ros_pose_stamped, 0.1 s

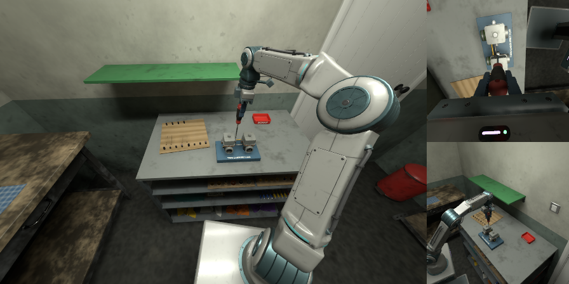R 575 108 294, -1 6 -100, -99 -14 0, 31. Camera 4 161 672, 69 9 -72, 13 -99 0
pose: {position: {x: 0.5745, y: 0.1082, z: 0.2941}, orientation: {x: -0.756, y: 0.654, z: 0.022, w: 0.019}}
gripper: {position: 0.0313}

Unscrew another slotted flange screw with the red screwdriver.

pose: {position: {x: 0.5715, y: 0.1096, z: 0.2946}, orientation: {x: -0.575, y: 0.818, z: 0.015, w: 0.021}}
gripper: {position: 0.0226}
